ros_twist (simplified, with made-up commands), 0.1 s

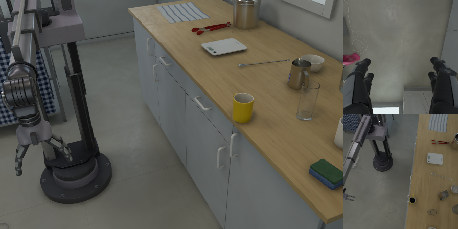R 964 -45 113, 0 0 -100, 0 100 0, 126, tips 18 -74 147, 18 74 147, -18 74 147, -18 -74 147. Camera 1824 69 792, -78 28 -56, 36 93 -4

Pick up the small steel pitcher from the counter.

twist: {linear: {x: -0.017, y: 0.058, z: 0.000}, angular: {x: 0.03, y: -0.17, z: -0.09}}
gripper: {position: 0.113}
thumb: {thumb_x: 0.000, thumb_y: 0.060, thumb_z: 0.000}
index: {index_x: 0.000, index_y: -0.050, index_z: 0.000}
middle: {middle_x: 0.000, middle_y: -0.050, middle_z: 0.000}
ring: {ring_x: 0.000, ring_y: 0.050, ring_z: 0.000}
